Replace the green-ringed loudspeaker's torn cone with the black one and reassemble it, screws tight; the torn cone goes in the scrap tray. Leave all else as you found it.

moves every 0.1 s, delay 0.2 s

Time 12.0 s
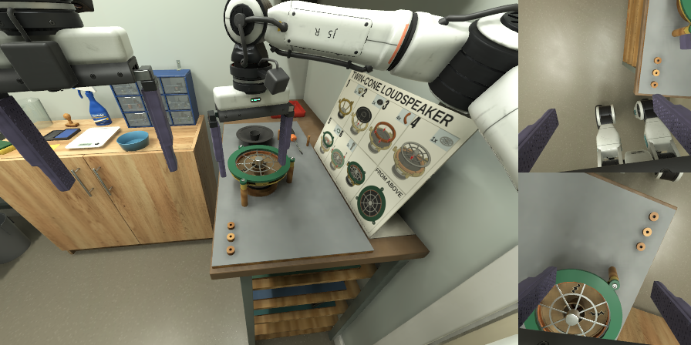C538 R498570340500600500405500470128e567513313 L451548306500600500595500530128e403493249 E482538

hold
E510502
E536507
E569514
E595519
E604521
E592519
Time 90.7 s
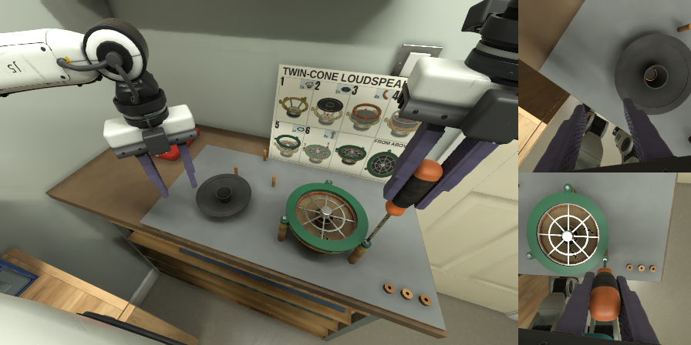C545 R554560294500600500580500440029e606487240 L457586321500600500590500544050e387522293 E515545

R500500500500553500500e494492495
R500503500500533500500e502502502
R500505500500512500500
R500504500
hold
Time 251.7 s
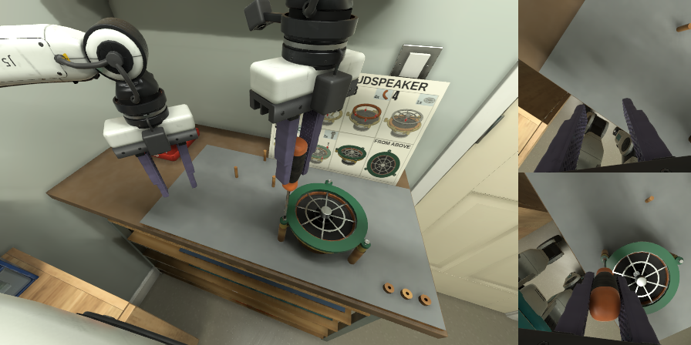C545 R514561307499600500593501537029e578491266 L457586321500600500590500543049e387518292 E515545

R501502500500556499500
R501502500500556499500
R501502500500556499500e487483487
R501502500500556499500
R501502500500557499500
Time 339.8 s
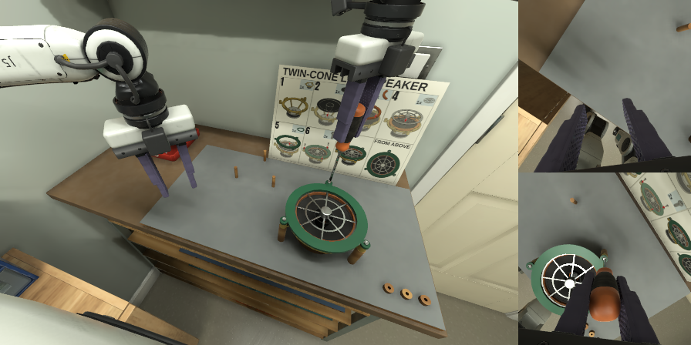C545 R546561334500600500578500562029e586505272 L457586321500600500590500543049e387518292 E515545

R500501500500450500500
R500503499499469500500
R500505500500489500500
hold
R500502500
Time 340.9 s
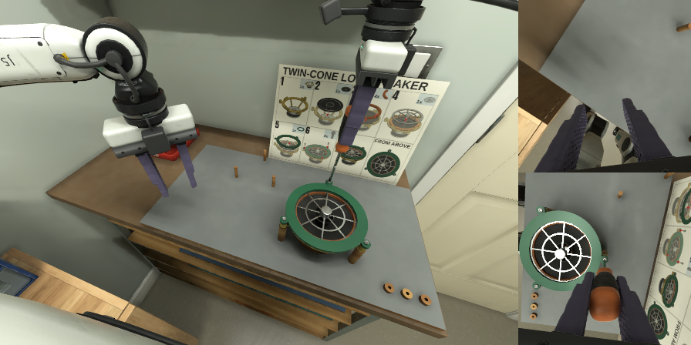C545 R546562334500600500549500587029e587507272 L457586321500600500590500543049e387518292 E515545

R500502500500551500500
R500502500500550500500
R500502501500550500500
R500502501500551500500
R500502500500551500500
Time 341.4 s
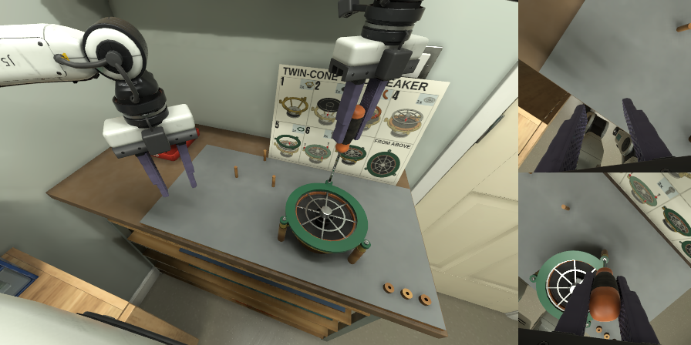C545 R546562334500600500599500511029e586504271 L457586321500600500590500543049e387518292 E515545

R500502500500550500500e496491497
R500502501500550500500
R500502501500547500500
R500502501500530500500
hold
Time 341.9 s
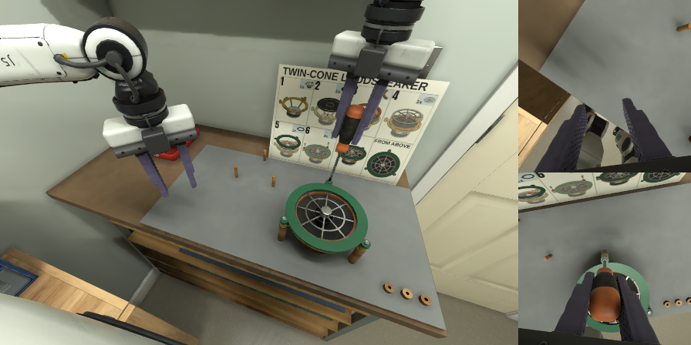C545 R546562334500600500569500427029e584500270 L457586321500600500590500543049e387518292 E515545

R500502500
R500502500500501500500
hold
R500502500500502500500
R500502500500513500500
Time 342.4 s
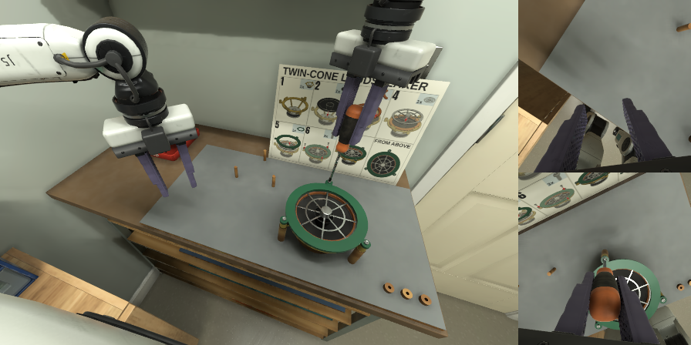C545 R546562334500600500561500421029e584499270 L457586321500600500590500543049e387518292 E515545

R500502501500522500500
R500502501500517500500
hold
hold
R500502501500513500500
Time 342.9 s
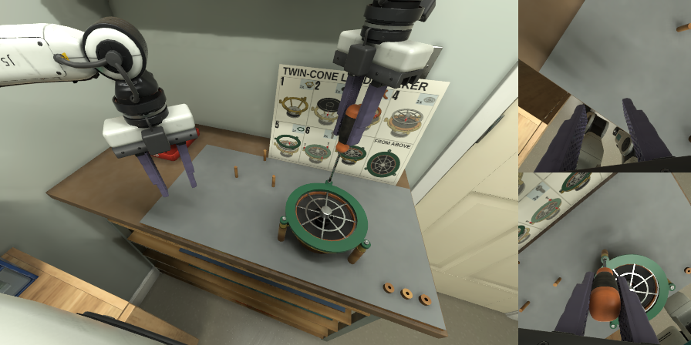C545 R546562334500600500542500409029e583498269 L457586321500600500590500543049e387518292 E515545

R500502501500523500500
R500502500500517500500
R500502500500507500500
hold
hold
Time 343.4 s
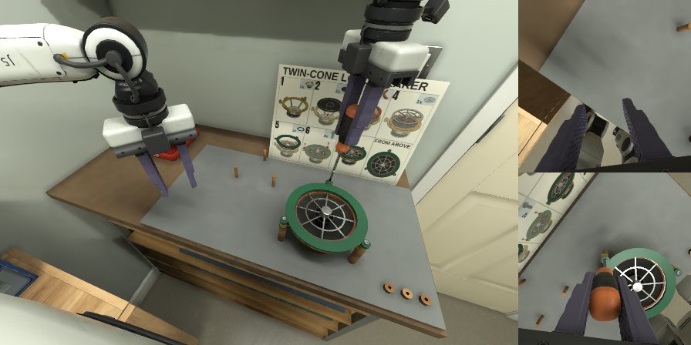C545 R546562334500600500521500402029e583498269 L457586321500600500590500543049e387518292 E515545

R500502500500513500500
R500502500500524500500
R500502500500518500500
hold
hold
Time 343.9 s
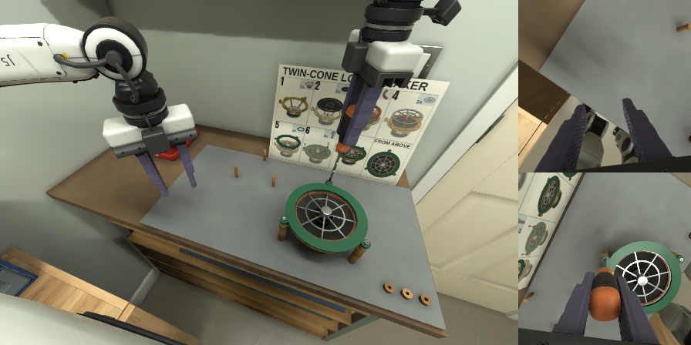C545 R546562334500600500499500400029e582497269 L457586321500600500590500543049e387518292 E515545

R500501501500496500500
R500501500500492500500
R500498499500494500500
R498495497
R493490489
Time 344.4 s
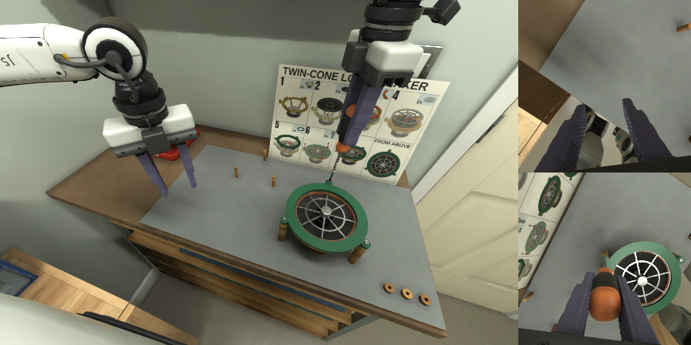C545 R546562334500600500506500400029e582497269 L457586321500600500590500543049e387518292 E515545

R486486481
R481484473500498500500
R479486470499494499500e499483488
R482490474496482499500e495490495
R486495481494469498500
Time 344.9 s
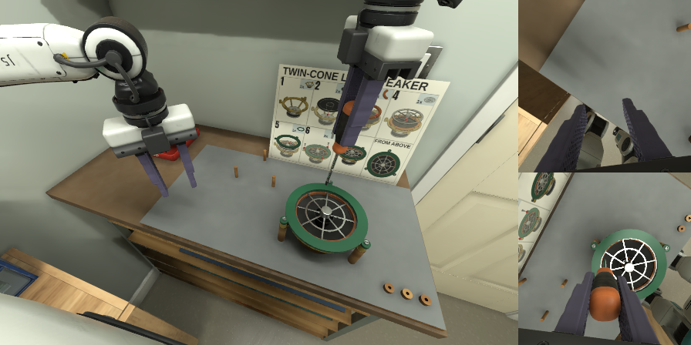C545 R538555323501600500511500401029e583490263 L457586321500600500590500543049e387518292 E515545

R490500489493459497500
R494502493492453495500
R495502495493450494500
R495502496495449493500
R496502497496449492500
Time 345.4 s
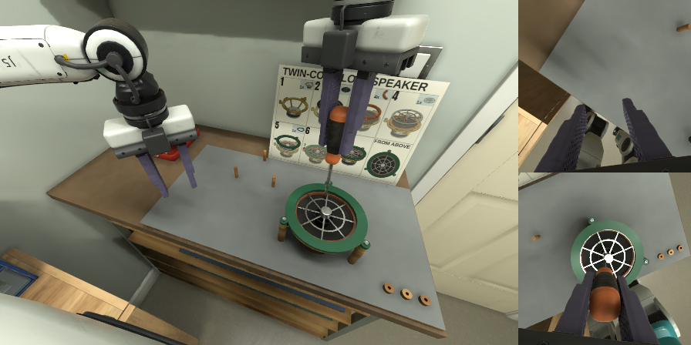C545 R533554317512599491577485438029e576493268 L457586321500600500590500543049e387518292 E515545

R495503498498449491500
R495502499500450491500
R494501500501450491500e502494494 L501499500499499499500
R493502500503449491500e509494492 L509494498496495497500
R491502501504449492500e516496492 L519488495492490494500
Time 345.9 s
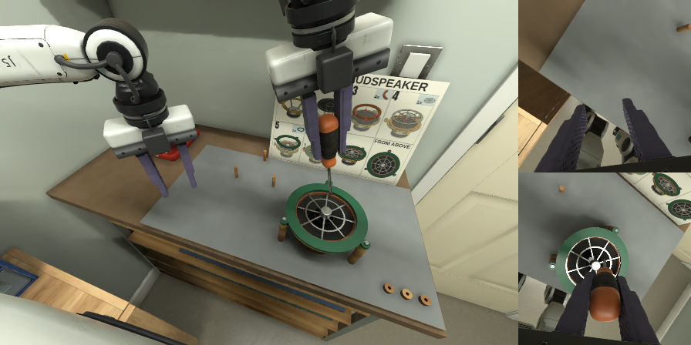C545 R530556316530595511591468527029e573492268 L457586321501600499590500544049e387518292 E515545

R491501501505450494500 L535478491487483490500
R489501501506450495500 L548470489482477485500
R487502500508450496500 L555466488480474482500
R486502499508450498500 L556464489481473479500e504499503
R485502497508449500500 L556463491484474477500e496501497
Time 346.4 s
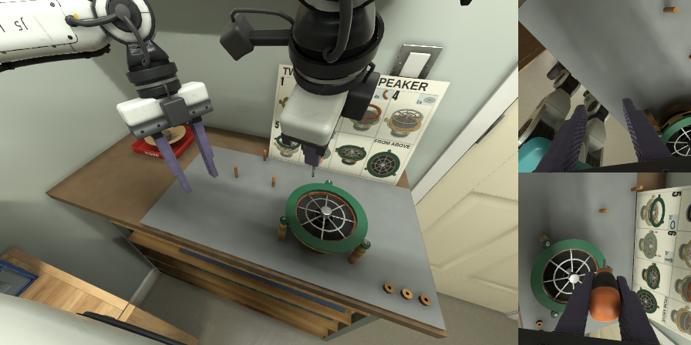C545 R524556316513587547527451583029e587493264 L477573316526594478569498573049e393516296 E515545

R484501496509449501500 L552464494486475477500e492505495
R484501495509451503500 L539473496490481482500
R485501494507454504500 L525482498494487488500
R486501492506456505500 L514491498496493493500
R486501492506457505500e518547498
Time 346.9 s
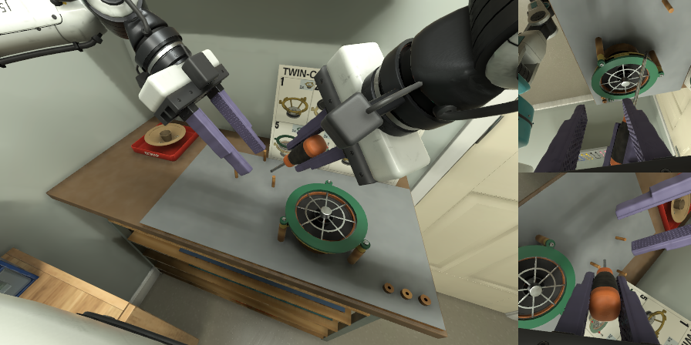C545 R516557314461578549455438564029e612512256 L501556313565572476534500594049e391517295 E515545

R489501493505463505500e508550506
R493501494504473504500e500537508
R496500495503484502500e497520506
R498500497501493501500e498508503
hold
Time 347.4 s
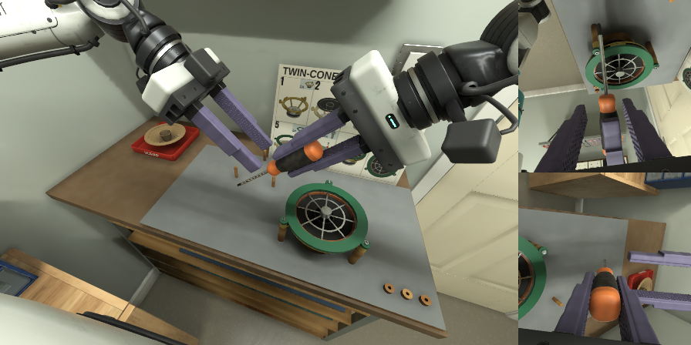C545 R511557310433571523434429525029e617532257 L502556312567570477533500595049e390517295 E515545

hold
hold
L503503499
L507507498
L511511497
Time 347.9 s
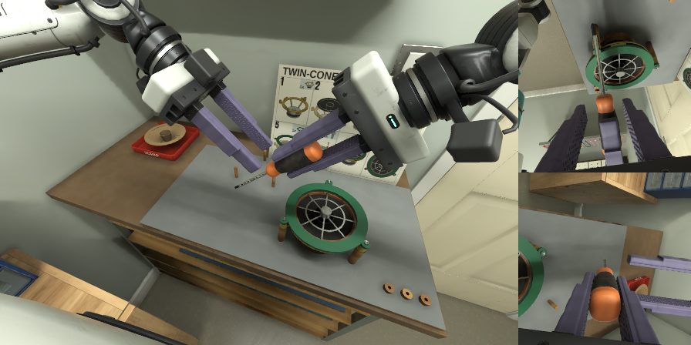C545 R511558310433571522433429524029e617533257 L503556312567570477533500595049e391517295 E515545

L514514496
L512513496500500501500
L509509497
hold
L501501499
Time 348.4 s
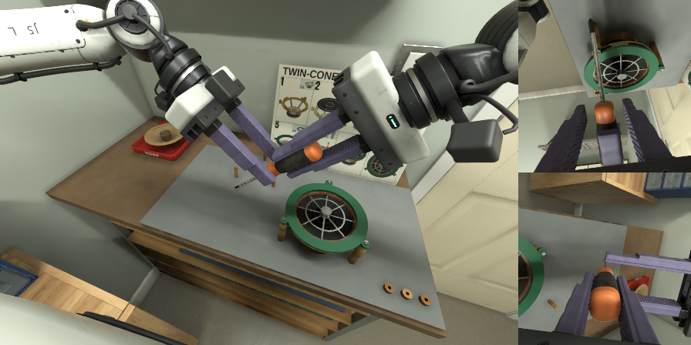C545 R511558310433571522433429524029e617533257 L509562310566571476533501594049e394518298 E515545

hold
L500500500500500500463
hold
hold
hold
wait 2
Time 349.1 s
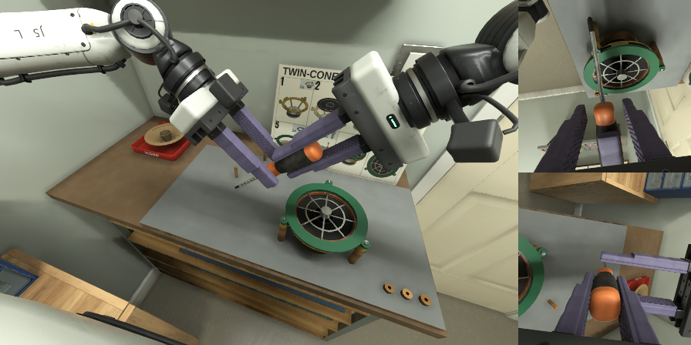C545 R511558310433571522433429524029e617533257 L509563310566571476533501594042e395518299 E515545

hold
hold
hold
hold
R500500500500500500526
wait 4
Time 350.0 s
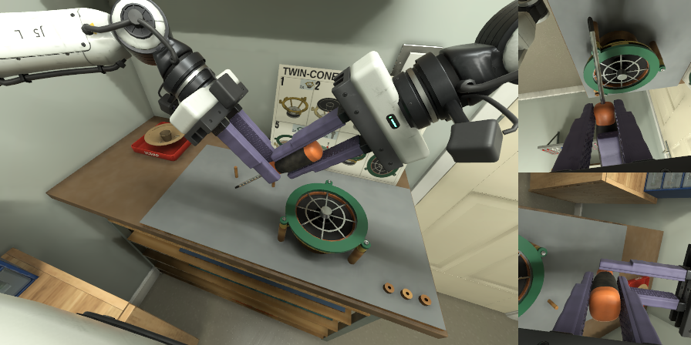C545 R511558310433571522433429524054e617533257 L509563310566571476533501594027e395518299 E515545

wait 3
R505494498 L497503501
R512487496 L493507503500499500500
R523478493 L489512507500495501500
R532473489 L488516512500489502500
R540475486 L490517520500479505500e490494489
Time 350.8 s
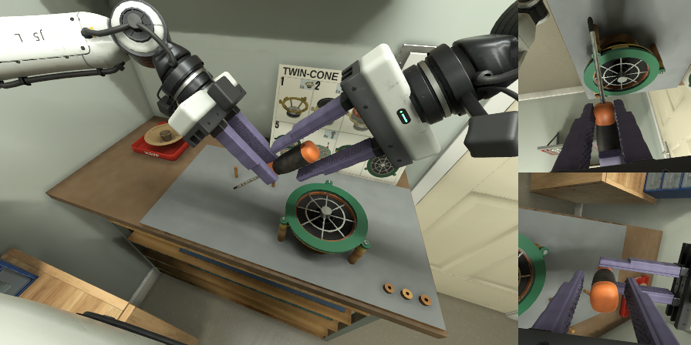C545 R514554309433571522433429524055e619532254 L507565311567571477531501595027e392519297 E515545

R545482484 L493516527500470507500e495482489
R548490483 L494515530500465508500e503477493
R548494483501500499500 L494515529499463509500
R548496483 L493514529498462509500
R546496484e512503463 L492514529497461508500e527475509
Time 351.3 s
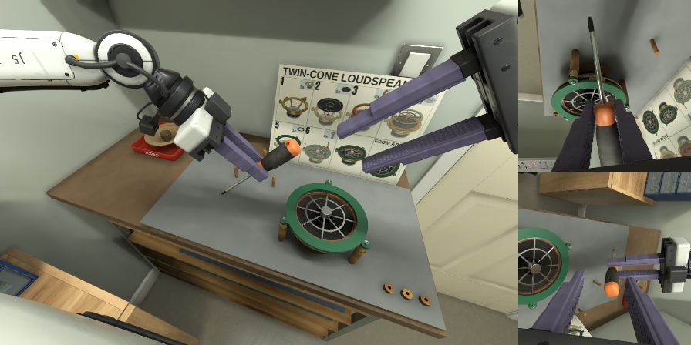C545 R538544301433570523434429523055e630532235 L502574324561578510482502598027e392511293 E515545

R536497488 L492514529495460507500e533481514
R523498492 L492515529494460507500
R511500496 L491515528493460506500
L491514525493460504500
L491515524492460503500e541493512
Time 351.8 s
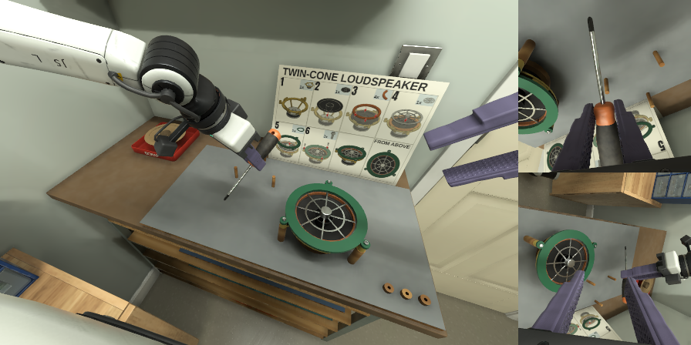C545 R557542294433571523433429523055e633534222 L498583340529588537420501560027e411499300 E515545

L491515523492461502500
L492514522491461501500
L494514522492461500500
L495514521492461498500e524523516
L495514521492461497500
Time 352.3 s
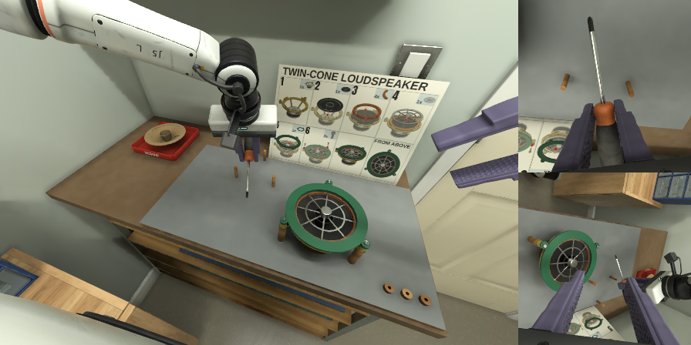C545 R557542294433571523433430523055e633534222 L494591353498595531401501489027e432501307 E515545

L495515521493461496500
L496515521494462495500
L497519521494462494500
L498524522495463493500
L498530519497469494500
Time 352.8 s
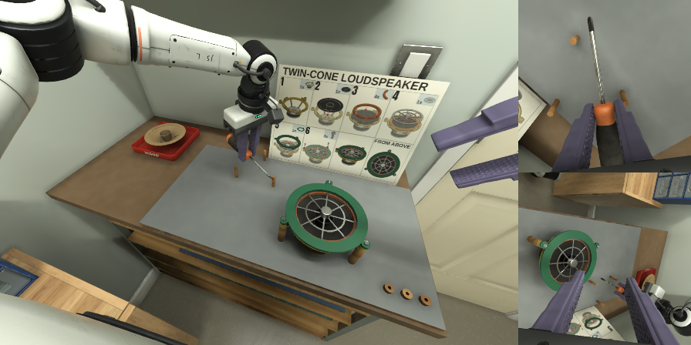C545 R557542294433571523433430523055e633534222 L491599364488599510435500424027e443515314 E515545

L499532514499477496500
L500526508500487497500
L500518504501495499500
L499511501
L500505500
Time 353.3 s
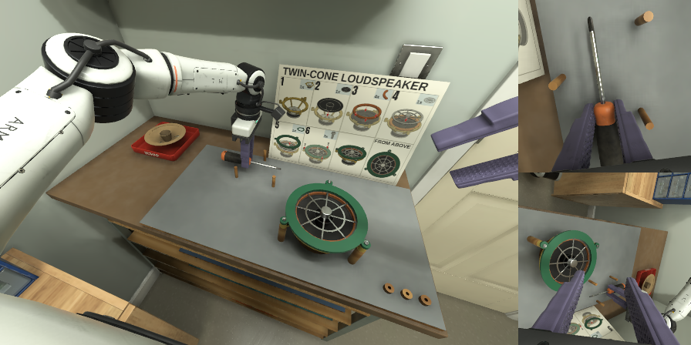C545 R557542294433571523433430523055e633534222 L491614372494600501474499403027e447527316 E515545

L500502500
hold
hold
L500500500500500500523
hold
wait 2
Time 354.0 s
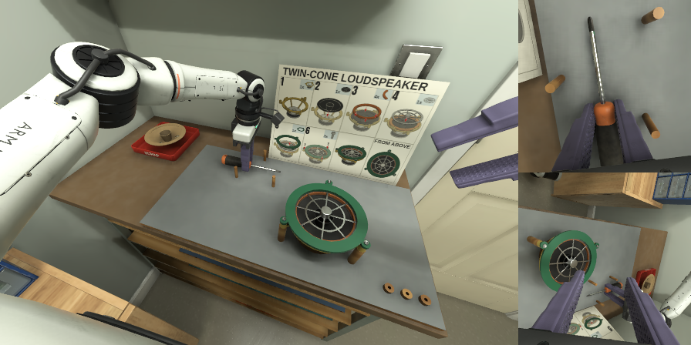C545 R557542294433571523433430523055e633534222 L491617372494600501474500403027e447528316 E515545

hold
hold
L500496500
L500488500
L500476500
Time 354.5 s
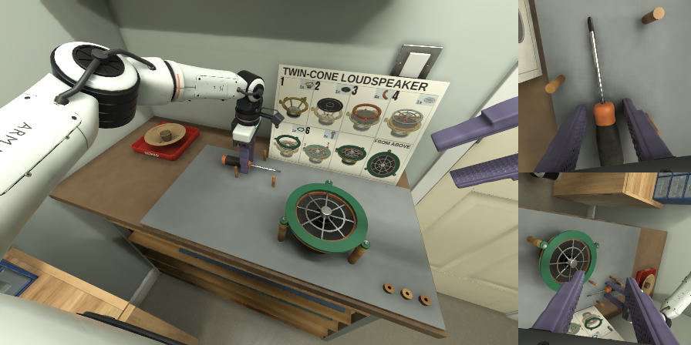C545 R557542294433571523433430523055e633534222 L491616372494600502474500403050e447528316 E515545

L500462500
L499455496
L496454488
L492459478
L488466467e469466487
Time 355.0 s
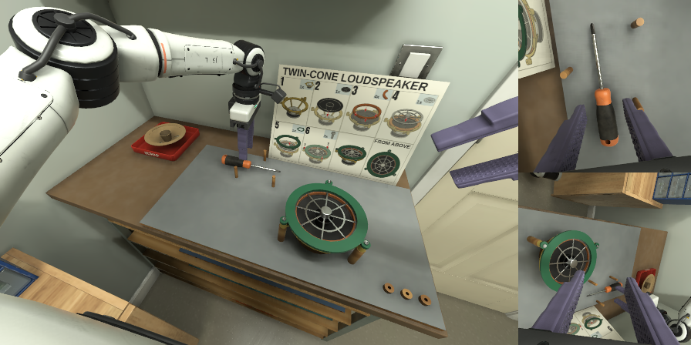C545 R557542294433571523433429523055e633534222 L490596369494600502474500403050e443517314 E515545

L483471461e464468484
L478472460499500500500e461473482
L474474461e461478480
L473475463
L476478469
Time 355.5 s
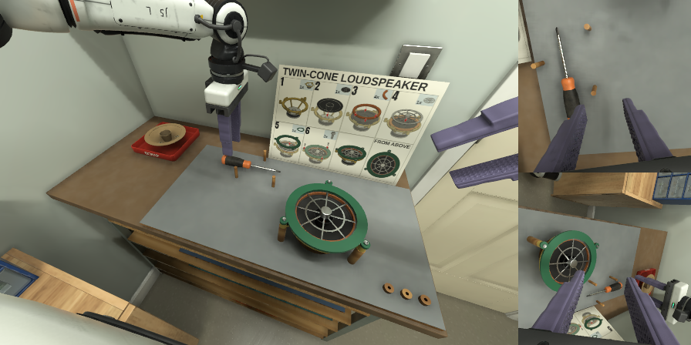C545 R557542294433571523433429523055e633534222 L480579350495600503474501403050e423500305 E515545

L482485478
L489492488
L496497495
hold
hold
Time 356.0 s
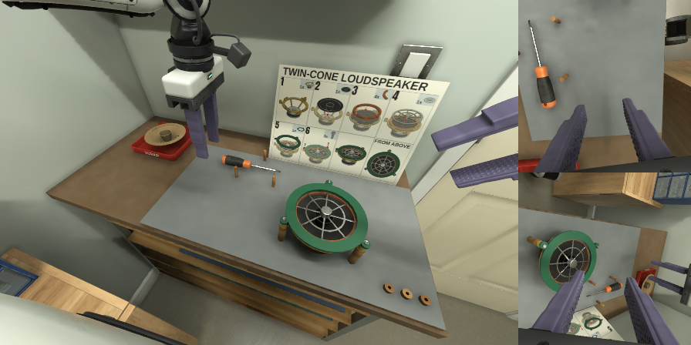C545 R557542294433571523433429523055e633534222 L472572339495600502474500403050e412497299 E515545

hold
hold
hold
hold
hold
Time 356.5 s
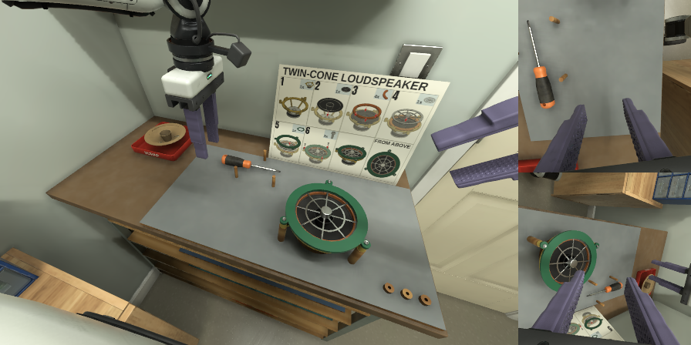C545 R557542294433571523433430523055e633534222 L472572339494600501474500403050e412497299 E515545

hold
hold
hold
hold
hold
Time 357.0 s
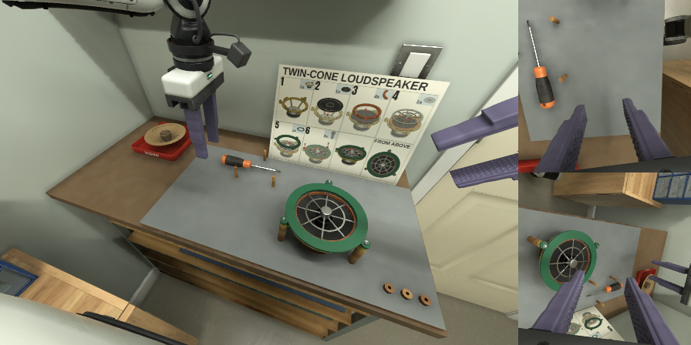C545 R557542294433571523433430523055e633534222 L472572339494600501474500403050e412497299 E515545

done
